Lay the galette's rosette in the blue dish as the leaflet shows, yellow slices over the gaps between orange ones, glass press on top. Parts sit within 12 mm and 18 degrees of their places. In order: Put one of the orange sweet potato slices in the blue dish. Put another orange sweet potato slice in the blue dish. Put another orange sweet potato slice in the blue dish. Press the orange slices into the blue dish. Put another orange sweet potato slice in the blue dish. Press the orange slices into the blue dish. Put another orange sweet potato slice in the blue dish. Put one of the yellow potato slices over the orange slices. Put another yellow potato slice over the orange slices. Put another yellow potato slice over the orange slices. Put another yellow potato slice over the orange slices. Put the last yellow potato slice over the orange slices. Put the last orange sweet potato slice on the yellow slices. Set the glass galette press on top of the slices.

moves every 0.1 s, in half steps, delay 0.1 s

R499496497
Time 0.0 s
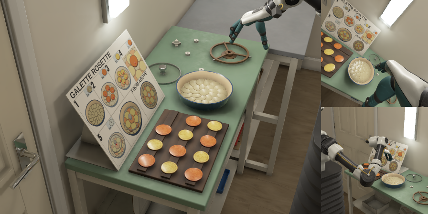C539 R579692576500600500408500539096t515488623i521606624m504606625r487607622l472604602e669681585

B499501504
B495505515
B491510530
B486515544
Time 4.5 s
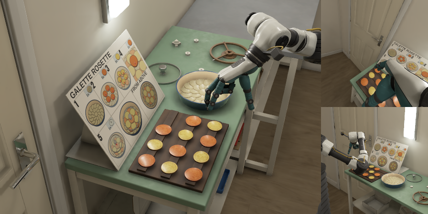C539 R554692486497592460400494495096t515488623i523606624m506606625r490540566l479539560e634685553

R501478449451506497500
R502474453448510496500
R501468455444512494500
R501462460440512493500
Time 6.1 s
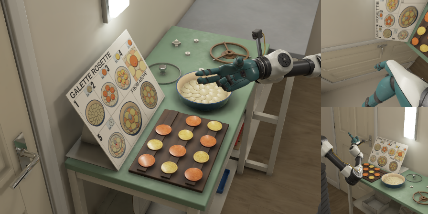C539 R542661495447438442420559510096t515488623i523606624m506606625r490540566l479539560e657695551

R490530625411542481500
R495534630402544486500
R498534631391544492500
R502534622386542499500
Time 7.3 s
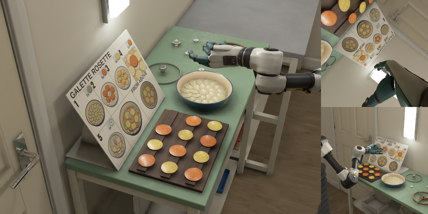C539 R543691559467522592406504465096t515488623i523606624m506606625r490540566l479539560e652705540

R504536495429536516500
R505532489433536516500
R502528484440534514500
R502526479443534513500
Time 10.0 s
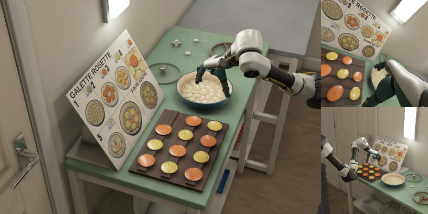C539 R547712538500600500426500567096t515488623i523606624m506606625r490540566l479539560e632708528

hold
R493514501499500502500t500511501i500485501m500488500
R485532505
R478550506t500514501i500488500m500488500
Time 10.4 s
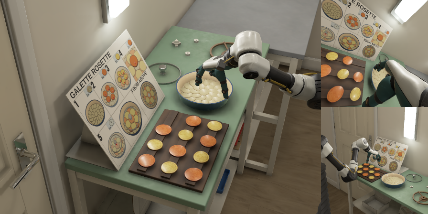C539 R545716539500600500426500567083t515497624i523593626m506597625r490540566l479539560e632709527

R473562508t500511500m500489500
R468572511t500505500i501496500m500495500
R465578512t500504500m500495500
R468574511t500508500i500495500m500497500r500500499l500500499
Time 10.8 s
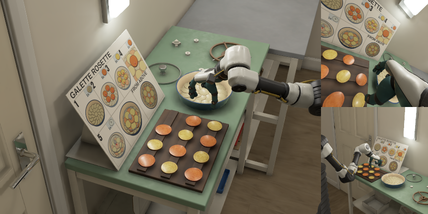C539 R538731542500600499426501567067t515506624i524587625m506588625r490540566l479539560e632711522

R472566510t500501500i500499500m500499500r500501500
R478550506t500508500i499495500m500495499r500500499
R483534504t500498500i500501500m501500500r500500501
R493516501m500501500l500500501
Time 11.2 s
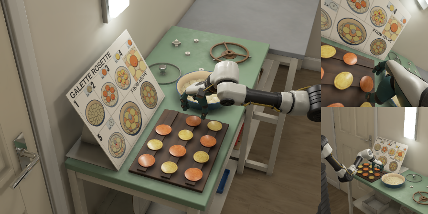C539 R533743543500600500426500567057t515512625i523583625m506584625r490540566l478539559e629712518

hold
Rt500498500
R501496498
R501500498r500500499
R501512498
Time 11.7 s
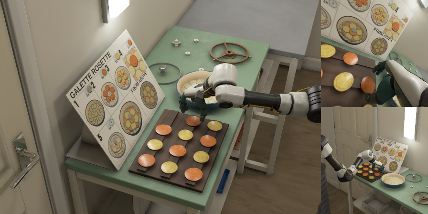C539 R532744544500600500426500567063t515508625i524586625m506586625r490540567l478539560e629712517

R503526497
R503530497
R503524499t500505500i500494500m500494500
R503512499t500501500i500499500m500499500
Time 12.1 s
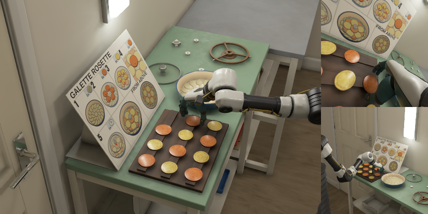C539 R532750544500600500426500567063t515508625i524586625m506586625r490540566l478539560e630713516

R502504496t500506500i500497500m500497500r500500499l501500499
Rt500504500i500495500m500495500r499500500l501500500
R501496498i500495500m500495500
Rt500504500i500495500m500495500r500500501
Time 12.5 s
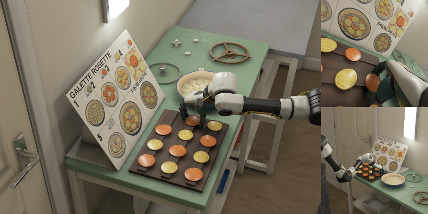C539 R532752543500600500426500567052t515513625i524580625m506580625r490540565l479539560e631714516

Rt500502500i500499500m500499500
Rt500507499i500498499m500498499r500500499l500500499
Rt501511499i499496500m500496499r500500497l500500497
R501486498t501512499i499495500l501500497
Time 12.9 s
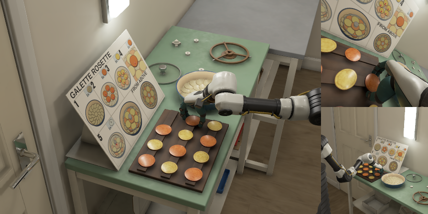C539 R532751544500600500426500567050t515514624i524579625m506579625r490540565l479539559e631714516

R501476498t501512499i499493500m500494499r500500497
R501464498i500492499m500493499r500500497l501501497
R501458498
R503470499r500500497l500500498
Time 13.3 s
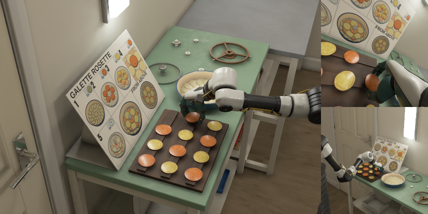C539 R532745543500600500426500567047t515515625i524578625m506578625r490540561l479540555e630713517

R503486499i499494499r500501497l500500498
hold
Rt500512498m500495499r500501498l500501498
R503494499
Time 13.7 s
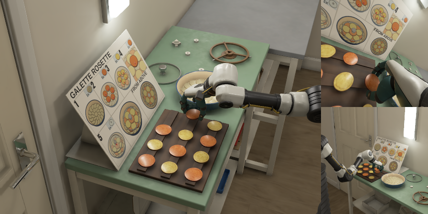C539 R532744544500600500426500567047t515515625i524577625m506577625r490541558l479540553e630712518

R507482509500502500500
R515470526r500501499l500501499
R528472548500504500500
R539480570500506500500
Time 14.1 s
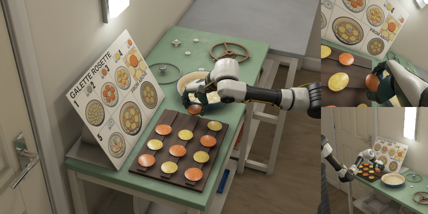C539 R535740550500600500427500569047t515516624i524578625m506577625r490542557l478541552e632710525

R548488584500508500500r499501499
R554492595500508500500
R554494595500508500500
R552494595502508501500
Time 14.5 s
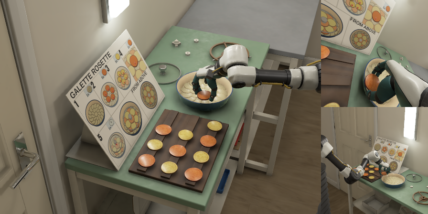C539 R546739570500600500431500573047t515516624i523578625m506577625r490542556l478542551e644699545

R552502595502508501500
R548512589500506500500
R536528566500504500500
R523542540500504500500
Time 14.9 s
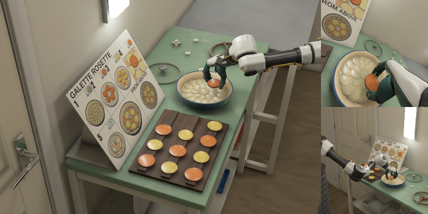C539 R556742589500600500435500576047t515516624i523578625m506577625r490542556l478542551e653685558

R509540515
R502530501t500508499i500496500m500496499
R500516496t500503500i500499500m500499500
Rt500499500i500501500m500501500
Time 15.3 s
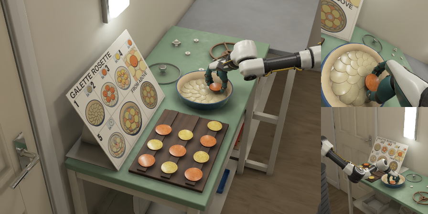C539 R557750591500600500436500576048t515515624i524578625m506578625r490542556l478542551e652690555

R501498498t500497500i500503500m500503500
Rt500496500i500504500m500504500
hold
Rm500502500r500499502l500499501
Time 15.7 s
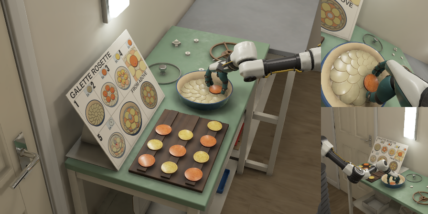C539 R557750591500600500436500576056t515511624i524582625m506582625r490542556l478542551e652690554

R501492498r501497503l500498504
R501476498r500499506l500499503
R497458492r500499504l501498503
R482448475501494498500r500500503l501498503
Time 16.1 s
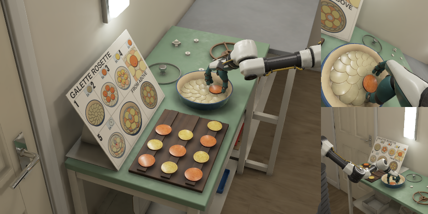C539 R557746590500600500436500577057t515510624i524582625m506583625r490540561l478540555e653687557

R464450455501488498500t500497500i500504500m500504500r500500502l501499503
R444464436500484500500r500500502
R432484423500482500500r500500502l500500502
R428494417500480500500r500500502
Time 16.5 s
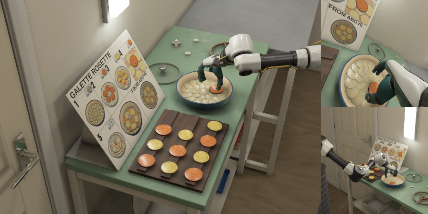C539 R546739578500600500428500569063t515508624i524586625m506586625r490540564l479538558e645694550

R429496415500480500500r500500502l500500501
R429498415500480500500l500501501
R428498417500478500500
R430498417500478500500
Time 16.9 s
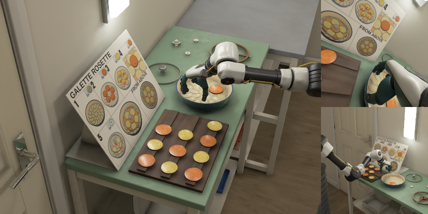C539 R532739562500600500419500559064t515508624i524586625m506586625r490540566l478539559e633703536

R430496417500480500500
R431496416502480501500
R432498418501480503500
R440504426499482502500
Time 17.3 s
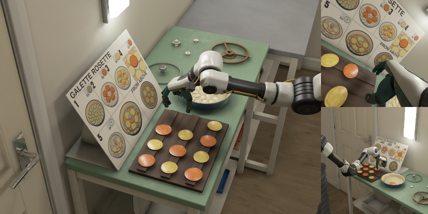C539 R515739542500600501410500543064t515508624i524586625m506586625r490540566l478539560e615705515

R448510438500484500500
R464518455500490500500
R481522473499494502500
R495516487
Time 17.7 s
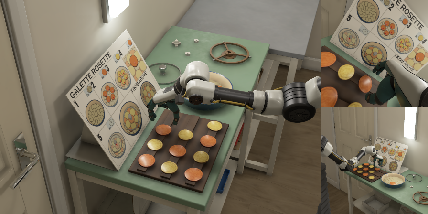C539 R506743532501600500406501535064t515508624i524586625m506586625r490540566l478539560e607703507

R500502496
hold
hold
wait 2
R503496499
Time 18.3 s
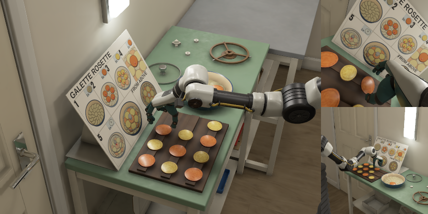C539 R506744531500600500406500535064t515508624i524586625m506586625r490540566l478539560e607703506

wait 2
R504512500
R504530500
R504532500
R503522499t500506500i500494500m500494500
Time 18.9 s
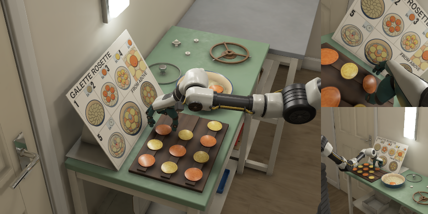C539 R506749532500600500406500535064t515508624i524586625m506586625r490540566l478539560e607703506

R503512499t500501500i500499500m500499500
Rt501506500i500497500m500497500r500500499l501500499
R503498499t500504500i500495500m500495500r500501500l501500500
Ri500495500m500495500r500501500
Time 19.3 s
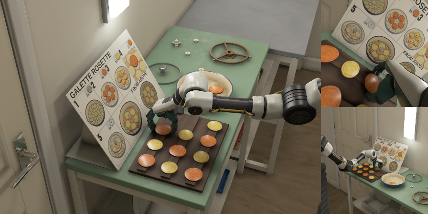C539 R506751532500600500406500535054t515513625i524582625m506582625r490540566l479539559e608704506

Rt500504500i500495500m500495500r500500501
Rt500501500i500499500m500499500
Rt500506500i500498500m500498500r500500499l500500499
R502494496t501511499i499496500m500496499r500500497l500500497
R502486496t501512499i499495500
R501476498t501512498i499493499m500493498r500500497l501500497
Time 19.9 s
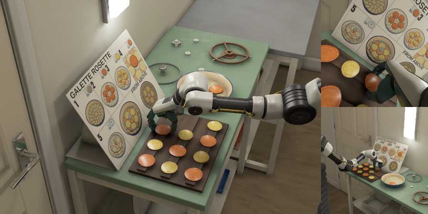C539 R506751532500600500406500535049t515515625i524580626m506579625r490540564l479539558e608704506

R503464499i500492499r500500497
R503456499m500493499r500500497l501501498
R503470499r500500497l500500498
hold
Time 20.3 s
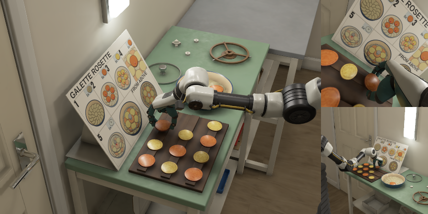C539 R506744532500600500406500535047t515516624i524578625m506577625r490540561l479540555e607703507

Rt500512499m500495499r500501497l500500498
hold
R503492499
R510480508500498500500r499501498l500501499
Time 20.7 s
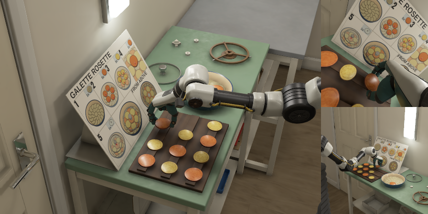C539 R506744532500600500406500535047t515516624i524578625m506577625r490541558l479540553e607703507

R517470522500494500500
R528472544500492500500
R540478562500492500500r500501499l500501499
R549486576500490500500
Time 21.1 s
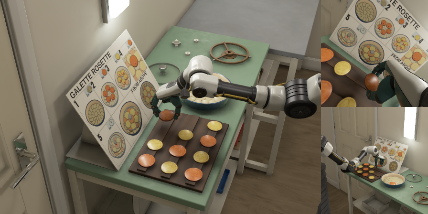C539 R511739541500600500405500530047t515516625i524578625m506577625r490542556l478541552e612703516

R554492585500488500500
R553496587500488500500
R552496584500488500500
R553494587500488500500
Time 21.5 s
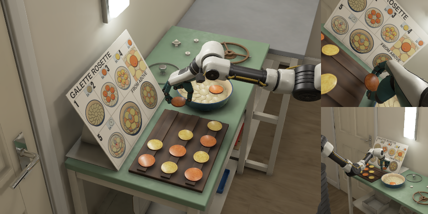C539 R522739560500600500402500522047t515516625i524578625m506577625r490542556l478542551e623700534

R555494587500488500500
R555494587500488500500
R555496587500488500500
R553496587499488502500
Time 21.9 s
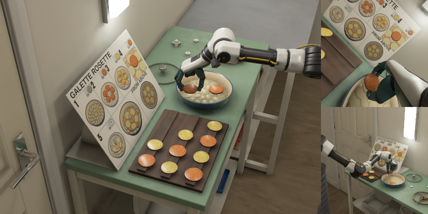C539 R533739579500600501401500513047t515516625i524578625m506577625r490542556l478542551e633690550

R553498587499488502500
R547506575500488500500
R543516565500490500500
R529530544500494500500
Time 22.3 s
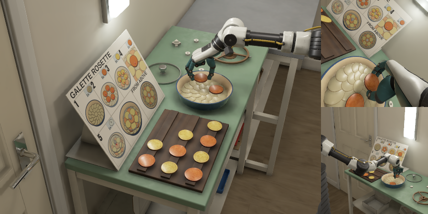C539 R542740595500600500400500505047t515516625i524578625m506577625r490542556l478542551e637683556

R516538524
R507536505t502512498i499494499r500501500
R503526497t501509499i499495499m500496499
R502512496t500503500i500499500m500499500r499500500
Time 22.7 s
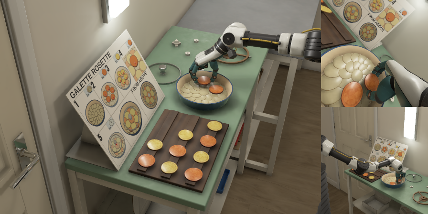C539 R545749601500600500400500503047t515516624i524578625m506577625r490543556l478542551e632684554

Rt499499500i500501500m500501500r500499500
R503496497t500497500i500503500m500503500
R504496495500498500500t500496500i500505500m500505500
hold
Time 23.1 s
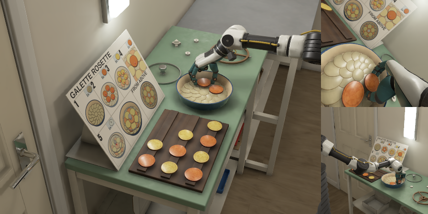C539 R545750600500600500400500503052t515513625i524580625m506580625r490542556l478542551e632684553

Ri500502500r500499502l500499501
Rl501497503
Rr500499506l501498505
Rr500499504l500499503
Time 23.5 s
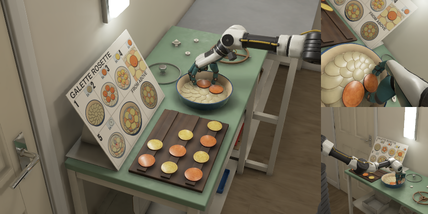C539 R545750600500600500400500502057t515511625i524583625m506583625r490541559l479539554e632684553

Rl500500502
Rr500500502l500500502
Rr500500502
Rr500500502
Rr500500502l501500502
R502484494r500500502
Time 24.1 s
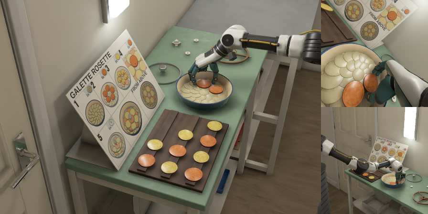C539 R545750600500600500400500502057t515510625i524583625m506583625r490540564l478539557e632684553

R502464494r500500502
R502454490500502500500l500500501
R503454477
R502462462500504500500t500497500i500503500m500503500
